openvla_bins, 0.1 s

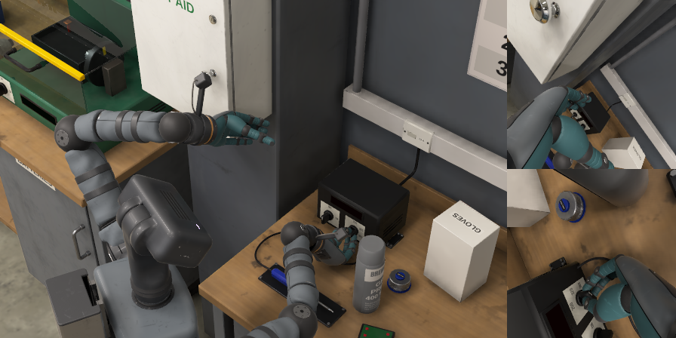R 232 160 2052, 49 -41 77, 31 91 29, 5, tips 15 38 123, 23 57 125, 5 58 125, -10 41 57, -22 41 52. L 27 -75 1768, 94 27 19, 9 32 -94, 96, tips 15 12 123, 21 -106 124, 4 -106 125, -13 -107 122, -28 -104 102. Camera 1549, -2 -74 -67

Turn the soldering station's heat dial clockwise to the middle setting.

128 128 128 128 128 128 0 127 123 130 128 130 129 128 130 129 128 128 128 128 128 128 128 128 128 128 128 128 255 128 128 128 128 128 128 128 128 128 128 128 128 128 128 128
